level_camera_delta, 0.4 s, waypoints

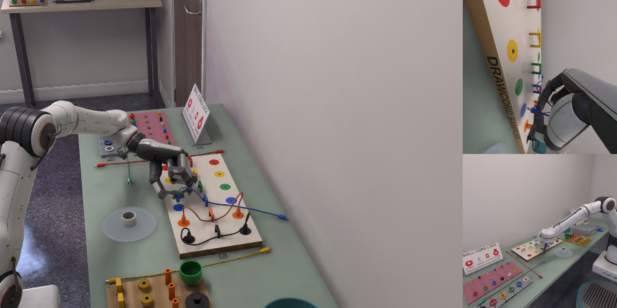R -112 942 1251, 31 58 -75, 93 -5 35, 0, tips 26 53 154, 29 78 157, 9 64 89, -15 61 79, -31 60 72. Base. Camera 1002, 2 53 85, 100 -4 0

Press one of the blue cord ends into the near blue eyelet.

R500504499498500500501t504515493i500487492m500500500r500500500l501499500 B500501500
